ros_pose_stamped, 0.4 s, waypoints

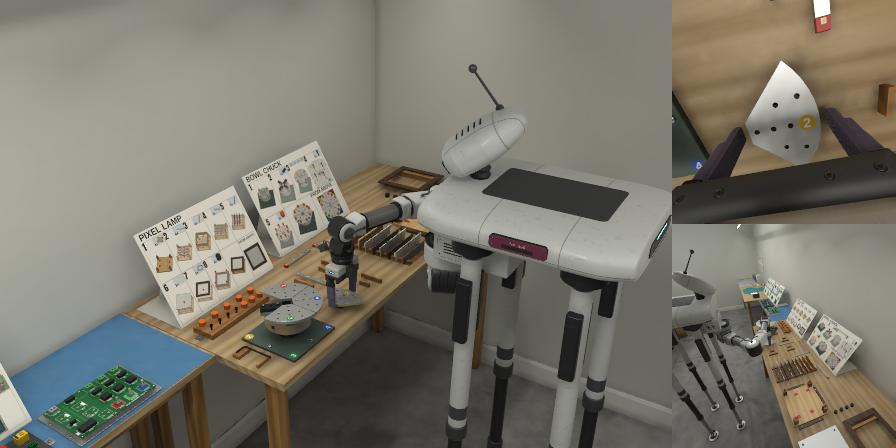R 574 20 890, 1 0 -100, -1 -100 0, 99. Base. Camera -488 1559 2063, 51 -73 -45, -82 -57 -2
pose: {position: {x: 0.5742, y: 0.0197, z: 0.8899}, orientation: {x: -1.000, y: 0.003, z: -0.003, w: 0.002}}
gripper: {position: 0.0991}
base: {forward: 0.0000, left: 0.0000, turn_left: 0.000}

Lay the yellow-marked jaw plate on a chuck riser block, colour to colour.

pose: {position: {x: 0.5741, y: 0.0196, z: 0.8901}, orientation: {x: -1.000, y: 0.007, z: -0.004, w: 0.002}}
gripper: {position: 0.0591}
base: {forward: -0.0002, left: 0.0003, turn_left: 0.000}
